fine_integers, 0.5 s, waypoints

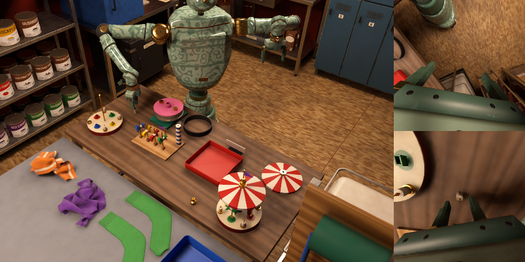R 221 -439 61, 0 0 -100, -90 44 0, 43. L 326 357 342, 0 0 -100, 0 100 0, 110. Base. Camera 1998 -425 1352, -74 15 -65, 20 98 1
22124,-43909,6068,16666,-26597,27,4265,32636,35720,34172,-12,-31413,-11,11000,0,0,0

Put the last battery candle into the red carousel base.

22029,-43932,2704,16658,-26589,17,4265,32645,35703,34173,-10,-31410,-10,11000,-6,0,-2
